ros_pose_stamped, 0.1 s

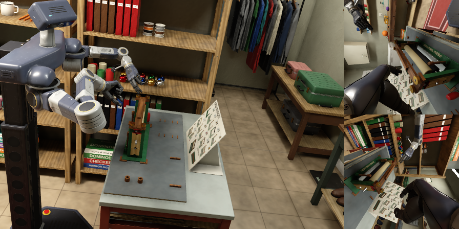R 357 5 398, 72 4 -69, 0 100 6, 18, tips 15 24 124, 15 70 126, 6 44 74, -10 40 66, -21 39 60. L 419 472 280, 71 1 -70, -1 100 1, 96, tips 15 12 123, 24 -106 124, 6 -107 126, -10 -40 66, -22 -39 59. Base. Camera 520 -1434 1114, 6 89 -46, 99 1 14
right_pose: {position: {x: 0.3568, y: 0.0047, z: 0.3979}, orientation: {x: 0.014, y: 0.919, z: 0.028, w: 0.394}}
right_gripper: {position: 0.0182}
right_thumb: {thumb_x: 0.0154, thumb_y: 0.0237, thumb_z: 0.1241}
right_index: {index_x: 0.0153, index_y: 0.0702, index_z: 0.1256}
right_middle: {middle_x: 0.0064, middle_y: 0.0437, middle_z: 0.0741}
right_ring: {ring_x: -0.0099, ring_y: 0.0400, ring_z: 0.0657}
right_little: {little_x: -0.0214, little_y: 0.0389, little_z: 0.0595}
left_pose: {position: {x: 0.4186, y: 0.4721, z: 0.2797}, orientation: {x: -0.004, y: 0.923, z: 0.005, w: 0.386}}
left_gripper: {position: 0.0960}
left_thumb: {thumb_x: 0.0148, thumb_y: 0.0120, thumb_z: 0.1231}
left_index: {index_x: 0.0238, index_y: -0.1056, index_z: 0.1243}
left_middle: {middle_x: 0.0065, middle_y: -0.1066, middle_z: 0.1256}
left_ring: {ring_x: -0.0098, ring_y: -0.0402, ring_z: 0.0658}
left_little: {little_x: -0.0215, little_y: -0.0395, little_z: 0.0592}
base: {forward: 0.0000, left: 0.0000, turn_left: 0.000}

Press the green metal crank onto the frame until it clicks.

right_pose: {position: {x: 0.3627, y: 0.0106, z: 0.3960}, orientation: {x: 0.013, y: 0.920, z: 0.026, w: 0.391}}
right_gripper: {position: 0.0176}
right_thumb: {thumb_x: 0.0156, thumb_y: 0.0238, thumb_z: 0.1241}
right_index: {index_x: 0.0154, index_y: 0.0696, index_z: 0.1255}
right_middle: {middle_x: 0.0063, middle_y: 0.0432, middle_z: 0.0733}
right_ring: {ring_x: -0.0099, ring_y: 0.0401, ring_z: 0.0655}
right_little: {little_x: -0.0210, little_y: 0.0392, little_z: 0.0596}
left_pose: {position: {x: 0.4242, y: 0.4771, z: 0.2749}, orientation: {x: -0.005, y: 0.924, z: 0.002, w: 0.383}}
left_gripper: {position: 0.0955}
left_thumb: {thumb_x: 0.0146, thumb_y: 0.0122, thumb_z: 0.1230}
left_index: {index_x: 0.0242, index_y: -0.1059, index_z: 0.1237}
left_middle: {middle_x: 0.0065, middle_y: -0.1068, middle_z: 0.1255}
left_ring: {ring_x: -0.0098, ring_y: -0.0401, ring_z: 0.0655}
left_little: {little_x: -0.0214, little_y: -0.0391, little_z: 0.0591}
base: {forward: 0.0005, left: 0.0005, turn_left: 0.000}
